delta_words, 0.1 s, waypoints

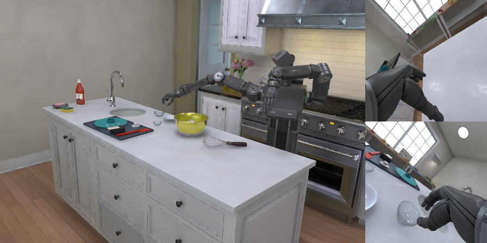R -122 615 2491, -46 88 -11, -85 -47 -22, 23, tips 13 21 104, 20 57 105, 6 57 105, -8 34 55, -18 33 50. L 478 437 1724, 0 100 0, 40 0 91, 81, tips 13 10 103, 18 -89 104, 3 -90 105, -11 -90 102, -24 -88 86. Base. Camera 711, 1 29 96, 100 -2 0

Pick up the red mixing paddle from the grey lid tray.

R left 1 down 2 away 2 tipaway 0t500500500i500500500m500500500r500500499l500500500 L left 2 away 2 tipaway 0 B493485510
